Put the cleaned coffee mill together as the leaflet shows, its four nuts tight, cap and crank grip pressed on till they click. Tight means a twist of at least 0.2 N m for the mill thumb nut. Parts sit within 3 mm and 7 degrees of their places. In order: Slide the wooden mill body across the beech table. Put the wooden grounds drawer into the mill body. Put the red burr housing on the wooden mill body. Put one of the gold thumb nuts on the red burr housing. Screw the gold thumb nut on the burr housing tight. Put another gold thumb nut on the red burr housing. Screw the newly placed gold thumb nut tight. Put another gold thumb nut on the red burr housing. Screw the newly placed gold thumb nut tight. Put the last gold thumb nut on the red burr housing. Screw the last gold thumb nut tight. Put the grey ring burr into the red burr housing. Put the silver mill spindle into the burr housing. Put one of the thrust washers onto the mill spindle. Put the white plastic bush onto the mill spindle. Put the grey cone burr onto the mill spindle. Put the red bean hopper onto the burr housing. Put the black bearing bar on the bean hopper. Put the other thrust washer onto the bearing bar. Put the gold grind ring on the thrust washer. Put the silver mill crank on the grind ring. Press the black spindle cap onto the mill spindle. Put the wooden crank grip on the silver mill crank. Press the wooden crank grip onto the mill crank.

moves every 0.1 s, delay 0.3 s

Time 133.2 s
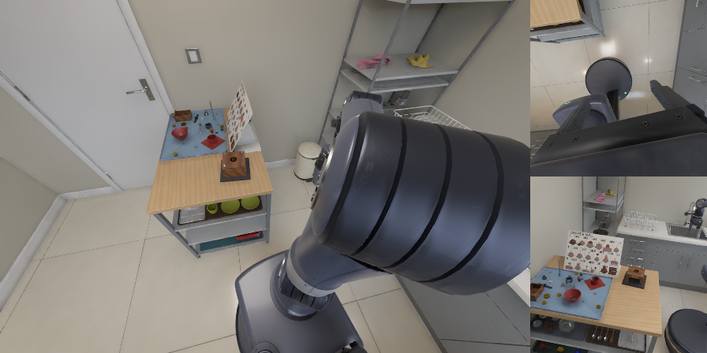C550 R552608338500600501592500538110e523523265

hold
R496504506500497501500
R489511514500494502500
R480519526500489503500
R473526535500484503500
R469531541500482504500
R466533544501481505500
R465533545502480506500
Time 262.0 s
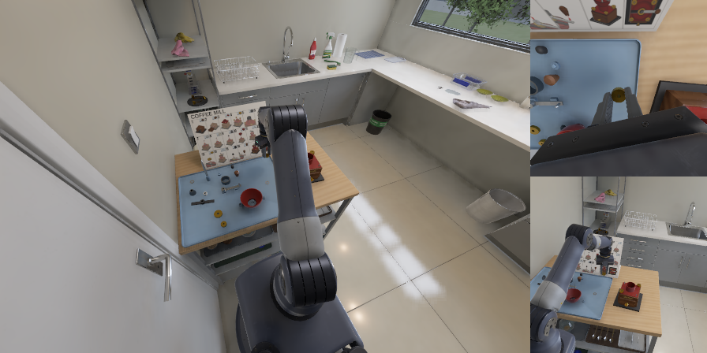C550 R506657419500600500570500572024e516562344

R537490500500459500500
R537490500500459500500
R537490500500459500500
R535491500500461500500
R531492500500465500500
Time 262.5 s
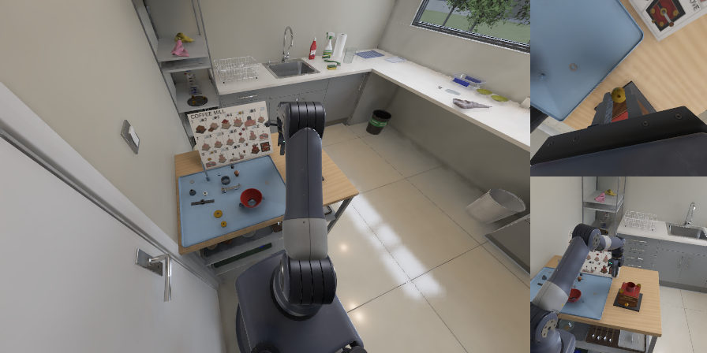C550 R526652419499600500499500600024e526560343

R522493500500475500500
R515495499500484499500
R507498499500491499500
R502499499
hold
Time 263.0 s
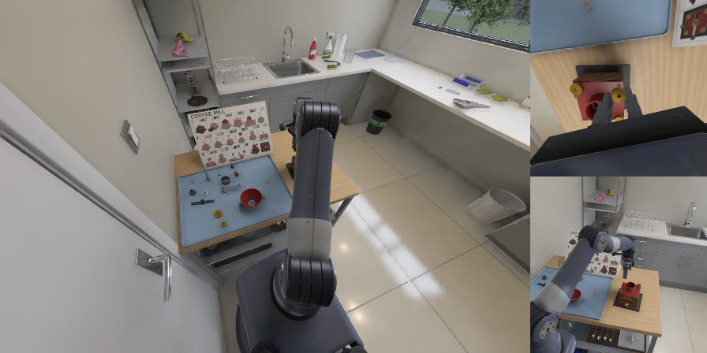C550 R540648420500600500446500584024e532560342

hold
hold
hold
hold
hold
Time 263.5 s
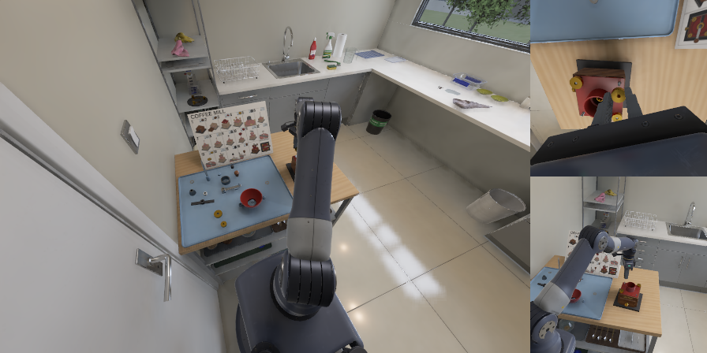C550 R541648420500600500444500583024e533560342

hold
R499506499
R498514499
R498516499500500501500
R499513499
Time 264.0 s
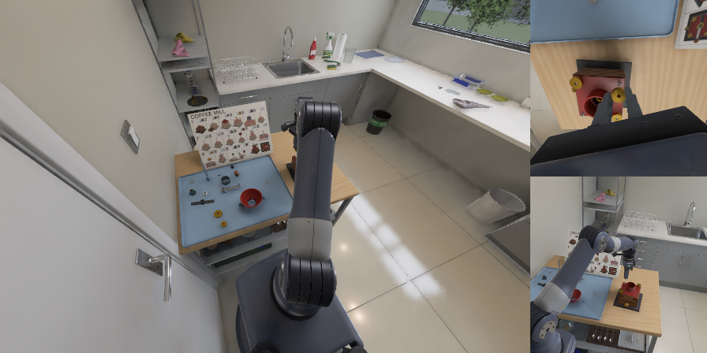C550 R541649420500600500444500583024e532560343

R500506498
hold
R500499499
hold
hold
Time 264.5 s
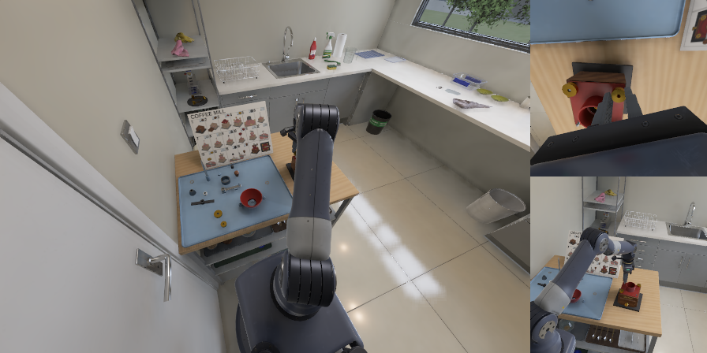C550 R540655420499600500444500583024e533562344

R501501499
R501503499
R500504499
R500504499
R500504499
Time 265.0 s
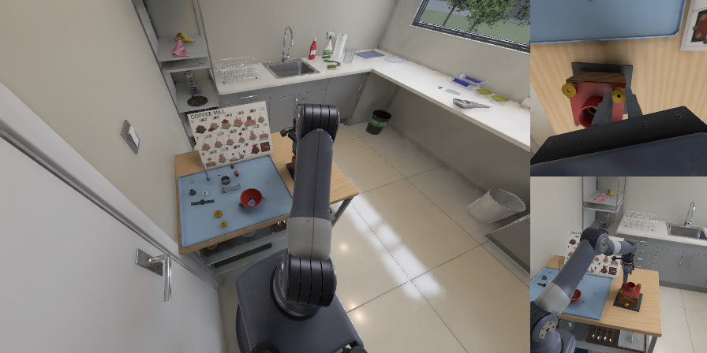C550 R540656420499600500444500583024e533563344

R500504499
hold
hold
R500499499
hold
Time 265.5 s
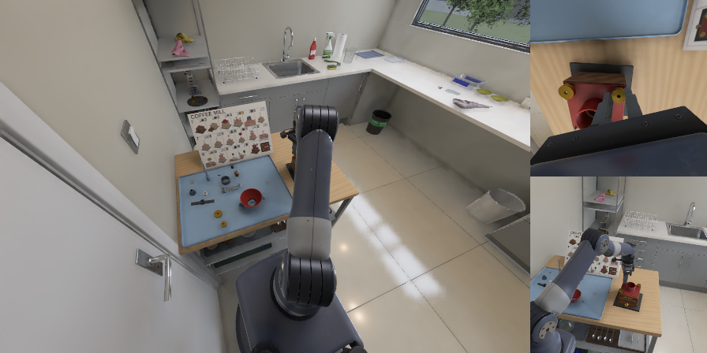C550 R540658420500600500444500583024e533563345

hold
hold
R500499499500500500510
R500499499500500500509
hold
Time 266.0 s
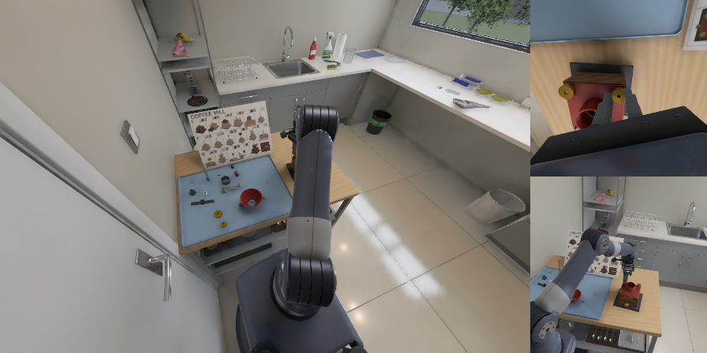C550 R540658420499600500444500583024e533563345

hold
R500501499
R500504499
R500506499500500499500
hold
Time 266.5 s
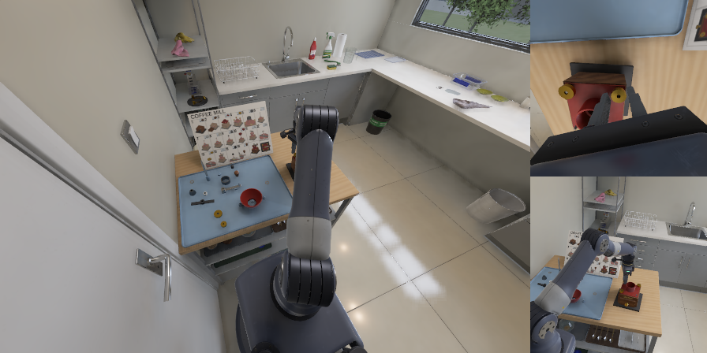C550 R540658420500600500444500583033e533564345

hold
hold
hold
R501499499501522500480
R501500499501544500500
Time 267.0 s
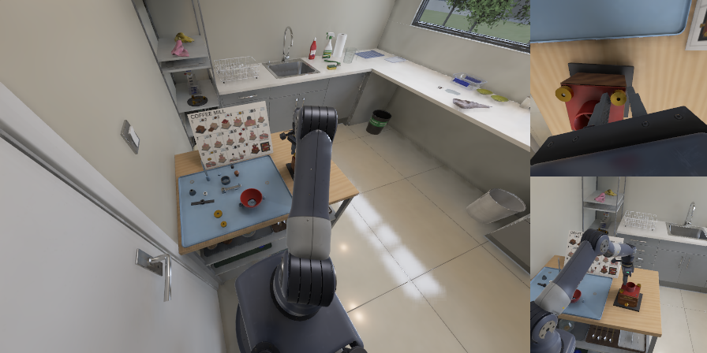C550 R540660420500600500444500583033e533564345

R500500499500552500500
R500500499500552500500
R500500499500552499500
R500500499500552499500
R500500498501553499500
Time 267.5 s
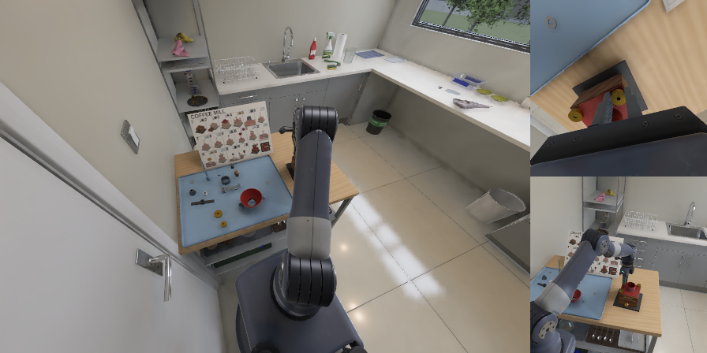C550 R540660420500600500513500599023e533564345

R500500498501553500500
R500500498501553500500
R500500498500553499500
R500500498500553499500
R499500498500553500500
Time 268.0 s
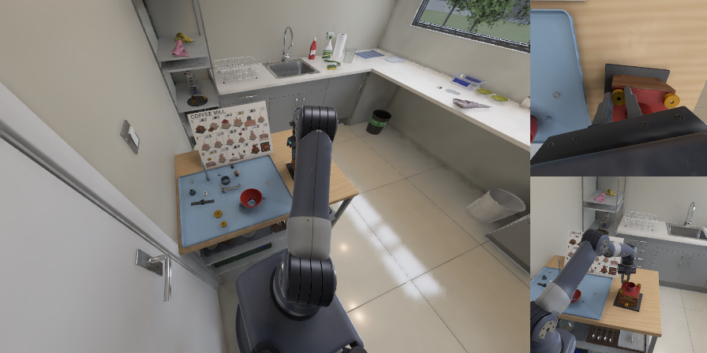C550 R540660420500600500586500552023e533564345

R499500498500552500500
R499500498500552499500
R499500498500553499500
R499500498501553499500
R499500498500552499500
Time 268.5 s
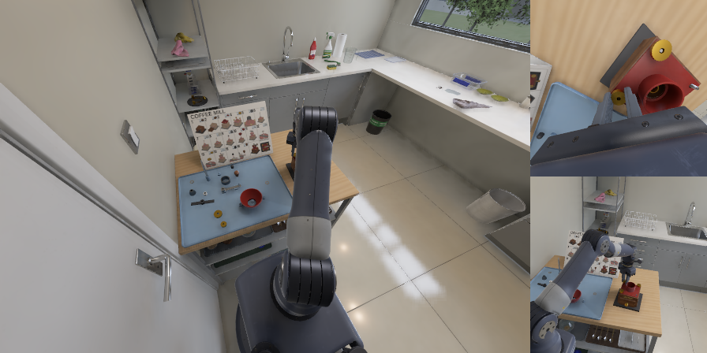C550 R540660420500600499585500447023e533565346

R499500498500553500500
R499500498501552500500
R499500499500553500500
R499500499500552500500
R499500499501552499500
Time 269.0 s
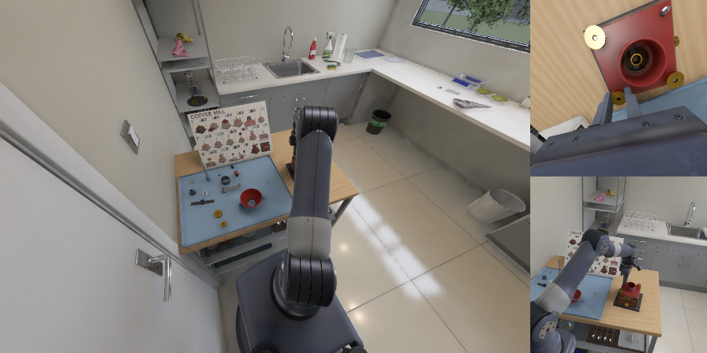C550 R540660420500600500501500400023e533564345

R499500499501552499500
R499500499501552500500
R499500499501552500500
R499500499500545499510
R499500499500507500500
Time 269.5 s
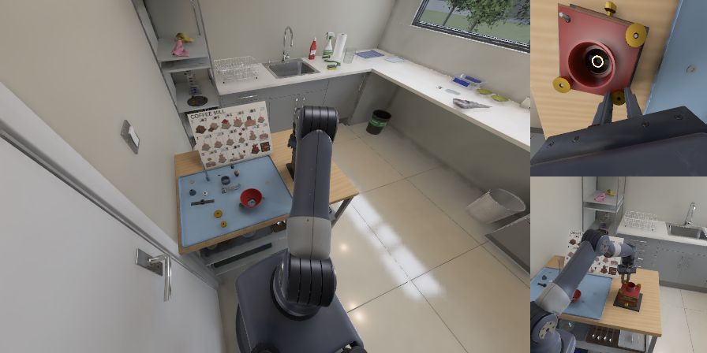C550 R540660420499600500416500445023e533564345

R499499500500467500500
R500498499500449500500
R500499499500446500500
R501499499500446501500
R501499499500445501500
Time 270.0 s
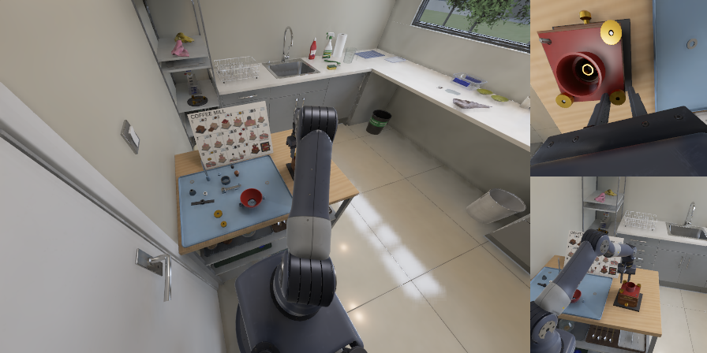C550 R540660420500600500421500438033e533564346

R501499499500445500500
R500499499500445500500
R499499499500445501500
R500499499500446501500
R501499499500446500500
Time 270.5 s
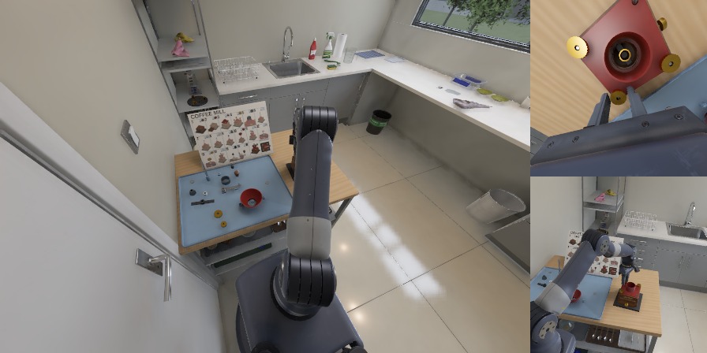C550 R540660420500600500513500401033e533564345

R500500499499446500500
R500500499499445500500
R500499499500446500500
R500499499500446501500
R500499499500446501500
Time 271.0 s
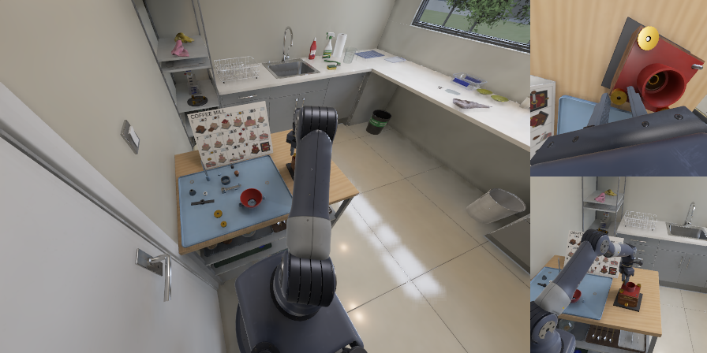C550 R540660420500600499587500451033e533565346

R501499499500446500500
R500499499500445500500
R500499499499446500500
R500499499499446500500
R500499499500445500500
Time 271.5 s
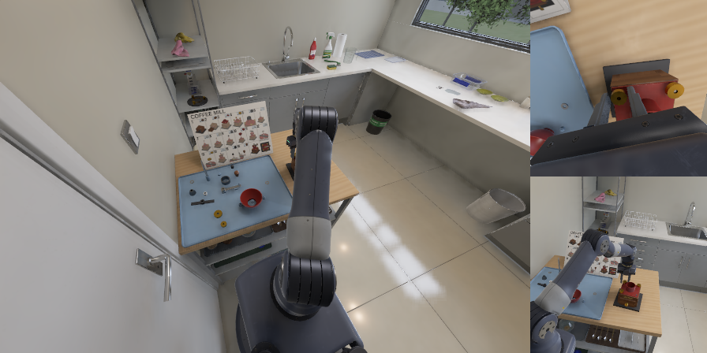C550 R540660420500600500580500559033e533564346

R500499499500446501500
R500499499500445501500
R501500499500445500500
R500499499500445500500
R500499499500446500500
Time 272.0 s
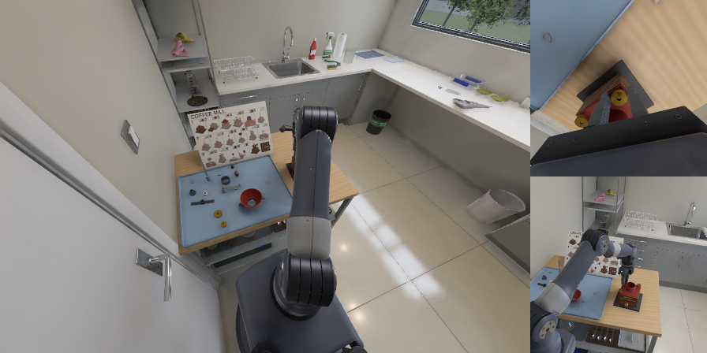C550 R540660420500600500490500600033e533564346

R500499499500446500500
R500499499500449501500
R500499499500469501500
R501499499500489500500
hold
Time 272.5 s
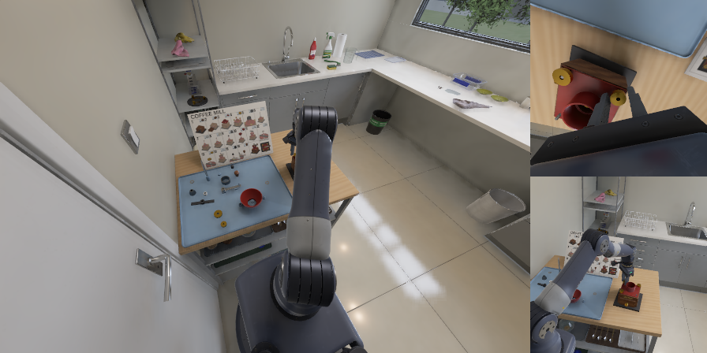C550 R540660420500600500410500544033e533564345

hold
R500499499500523500480
R500499499500546500500
R500500499500555500500
R500500499501554499500
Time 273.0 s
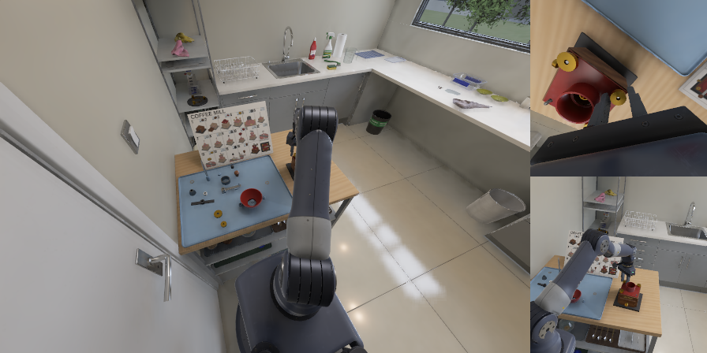C550 R540660420500600500412500547029e533564345

R500500499501554499500
R500500499500555500500
R500500499500554500500
R500500499501555499500
R500500499500555499500
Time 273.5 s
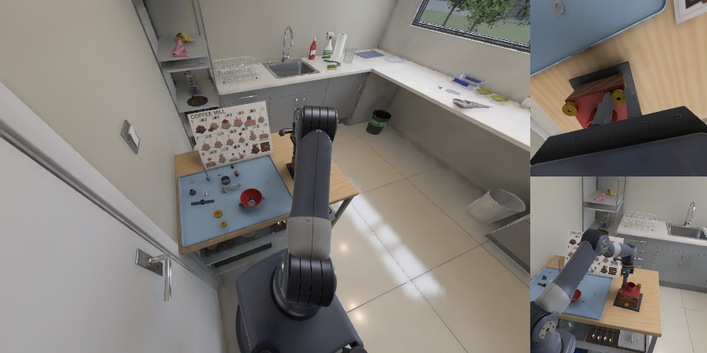C550 R540660420500600500495500600023e533564346

R500500499500554500500
R500500498501554500500
R500500498501554499500
R499500498500554499500
R499500498500555499500
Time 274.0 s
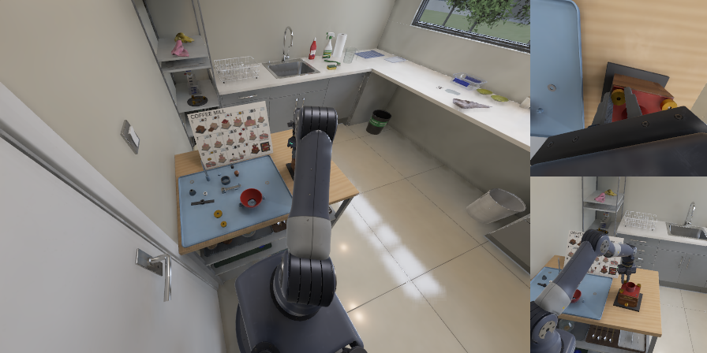C550 R540660420500600500584500554023e533565346

R499500498500554500500
R499500498501554500500
R499500498500554499500
R499500498500555499500
R499500498500555500500
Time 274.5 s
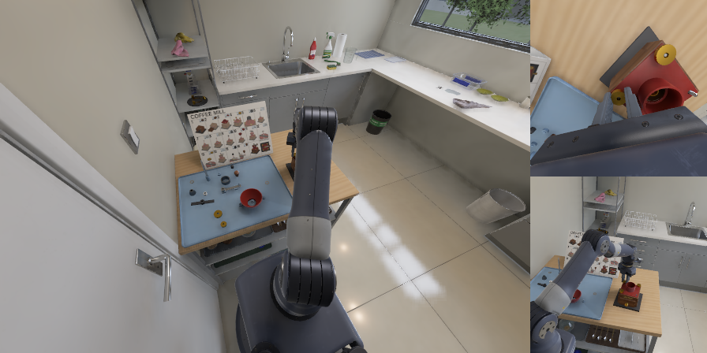C550 R540660420500600500590500456023e533565346

R499500498500554500500
R499500499500554499500
R499500499500554499500
R499500499501555499500
R499500499501554500500
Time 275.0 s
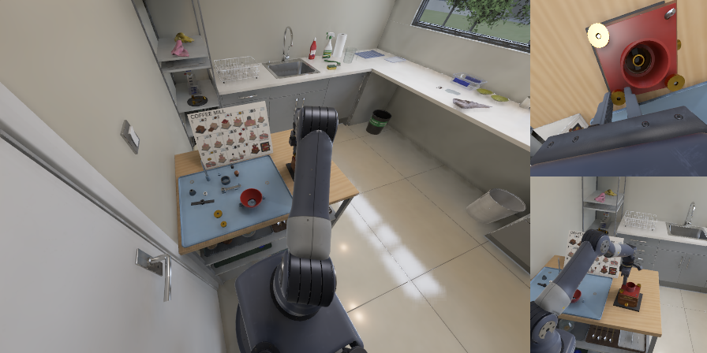C550 R540660420500600500507500400023e533565346

R499500499501555500500
R499500499501554499500
R499500499501553499500
R499500499501546500510
R499500499500509500500
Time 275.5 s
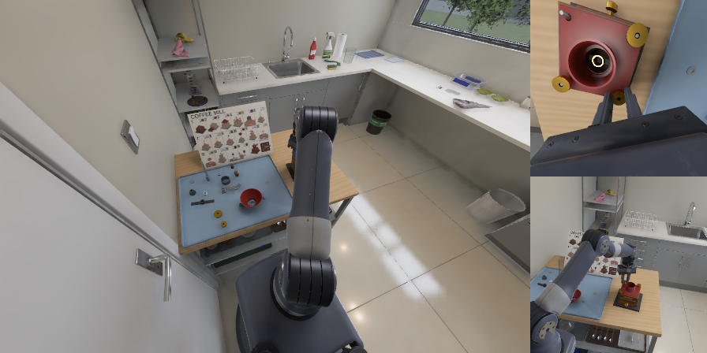C550 R540660420500600500417500444023e533565346

R500499499500468500500
R500499499500449500500
R500499499500446500500
R500499499500445500500
R500499499500445501500
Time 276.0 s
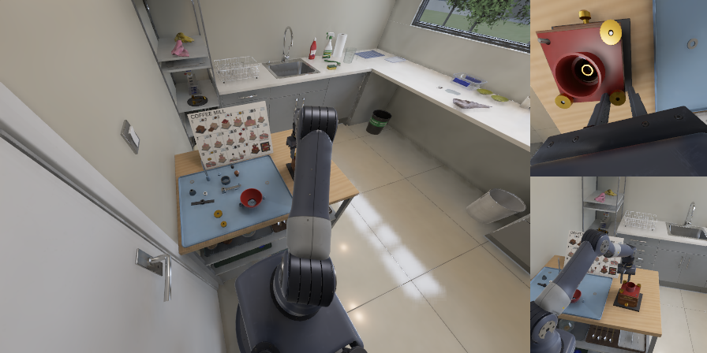C550 R540661420500600500421500439033e533565346

R500499499500445501500
R501499499500445500500
R501499499500446500500
R500499499499445500500
R500499499499445500500
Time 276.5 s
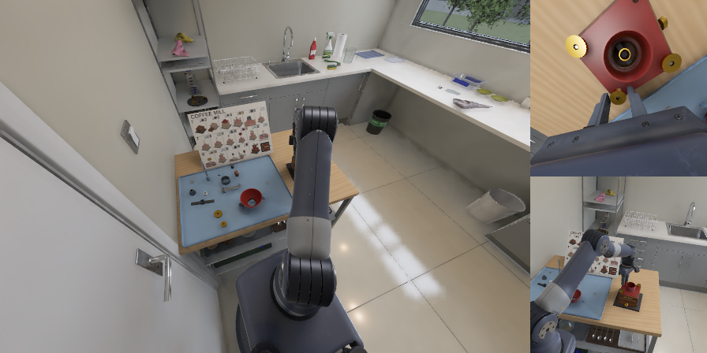C550 R540661420500600500512500401033e533564346

R500499499500445501500
R500499499500446501500
R500499499500446500500
R500499499500445500500
R500499499499446500500
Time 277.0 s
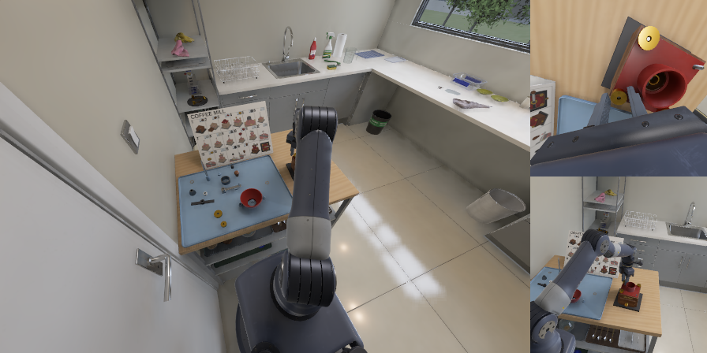C550 R540661420500600500587500451033e533565346

R501499499499447500500
R500500499500446500500
R500499499500445501500
R500499499500445501500
R501499499500445500500
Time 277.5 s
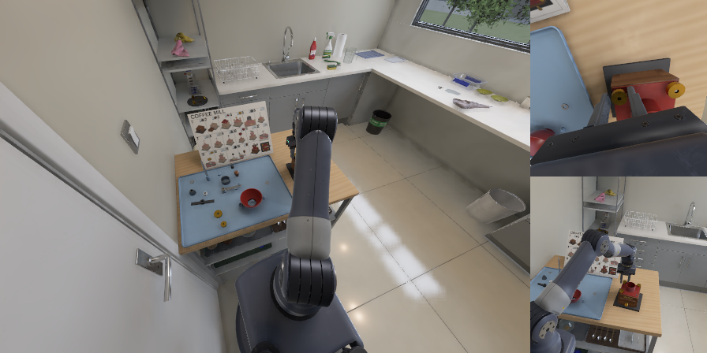C550 R540661420500600500581500559033e533565346

R500499499500447500500
R500499499500446500500
R500499499500445500500
R500499499499445500500
R500499499499446500500
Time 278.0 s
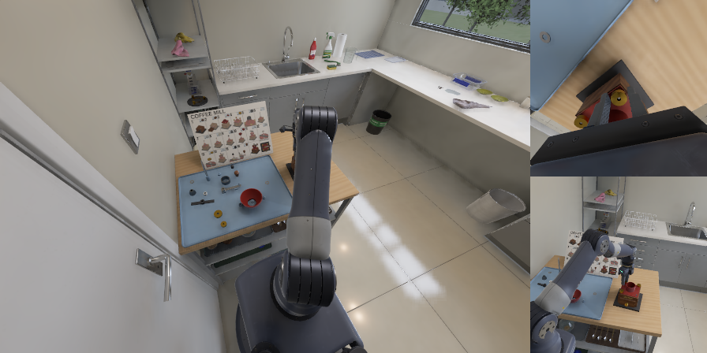C550 R540661420500600500501500600033e533564346

R500500499500446501500
R500499499500449501500
R501499499500470500500
R500499499500490500500
R500499499500498500500
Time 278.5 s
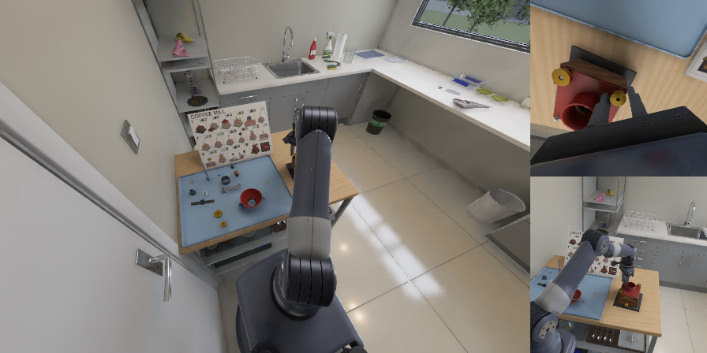C550 R540661420500600500414500551033e533565346

hold
R500499499500504500480
R500499499501523500500
R500500499501544500500
R500499499500553500500
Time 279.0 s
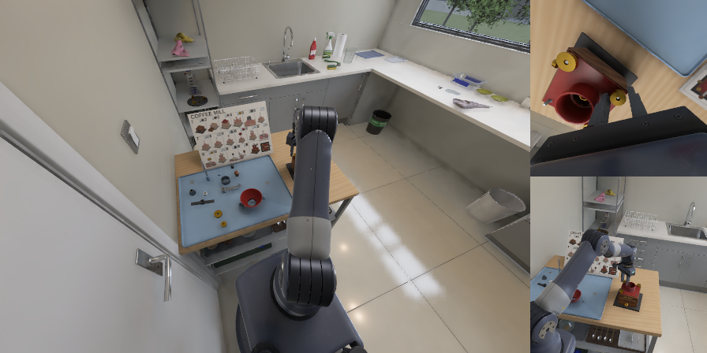C550 R540661420500600500407500537033e533565346

R500500499500554500500
R500500499501554499500
R500500499500554499500
R500500499500554500500
R500500499500554500500
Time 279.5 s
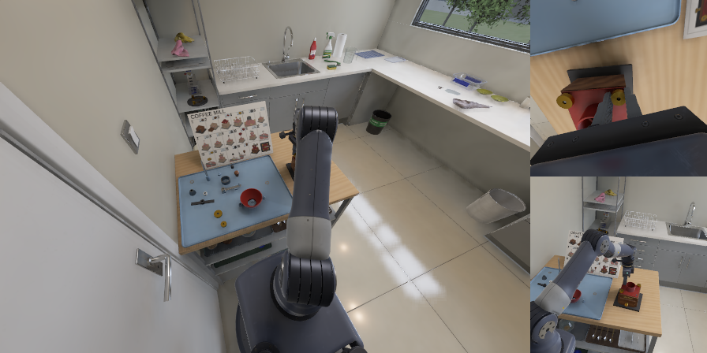C550 R540661420500600500476500597023e533565346

R500500499501555499500
R500500499501554499500
R500500498500553500500
R500500498500554500500
R500500498501554499500
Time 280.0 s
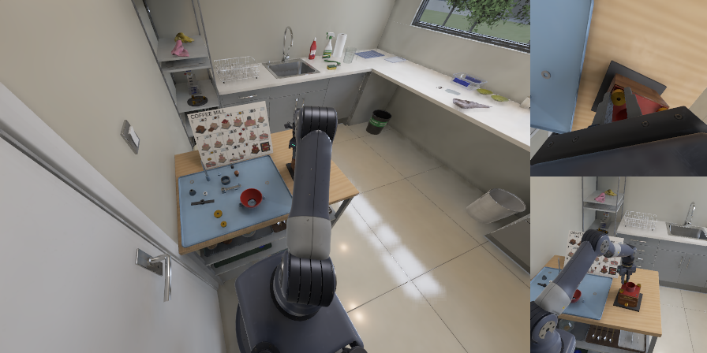C550 R540661420500600500571500570023e533565346

R499500498501554499500
R499500498500555499500
R499500498500555500500
R499500498500554500500
R499500498500555500500
